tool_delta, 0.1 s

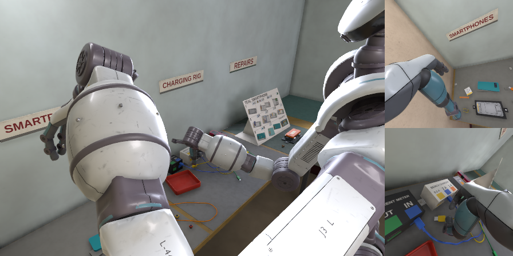R 29 783 1199, 2 100 6, 32 -7 94, 12, tips 24 36 133, 26 81 135, 9 55 93. L -267 337 539, 1 100 0, 95 -1 -30, 119, tips 22 14 152, 30 -130 154, 6 -130 154. Base. Camera 825, 0 44 90, 100 0 0

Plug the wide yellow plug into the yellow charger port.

R501497499499502480501t500500500i500500500m500500500 L500500500 B500500500
